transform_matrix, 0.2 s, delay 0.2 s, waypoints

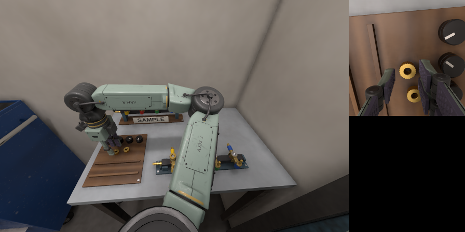R 597 136 46, 0 -1 -100, 95 -31 0, 32. Base. Camera 237 -26 467, 73 -23 -64, -30 -95 0
matrix: 0.315 0.949 -0.004 0.597 0.949 -0.315 -0.005 0.136 -0.006 -0.002 -1.000 0.046; gripper: 0.032
base: 0.000 0.000 0.000

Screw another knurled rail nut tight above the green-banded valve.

matrix: 0.242 0.970 0.001 0.599 0.970 -0.242 0.005 0.135 0.005 0.000 -1.000 0.028
base: -0.001 0.000 0.000
